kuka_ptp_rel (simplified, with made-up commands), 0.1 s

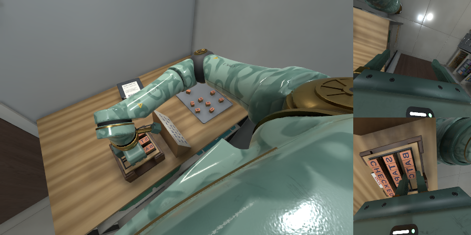R joints 77 22 -92 120 -148 111 156, 336 -45 94, 0 0 -100, -100 8 0, 21. L joints 23 128 -16 115 152 -92 38, 333 462 347, 0 0 -100, 0 100 0, 110. Torso joints 315. Base. Head -40 56. Camera 128 -46 559, 43 -36 -83, -65 -76 0

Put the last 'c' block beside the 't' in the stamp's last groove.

R: PTP_REL {A1 0.19, A2 0.01, A3 0.15, A4 0.21, A5 0.13, A6 0.24, A7 0.03}
R: GRIP(35.8)
L: PTP_REL {A1 0.11, A2 0.01, A3 -0.09, A4 0.08, A5 -0.02, A6 0.02, A7 0.00}
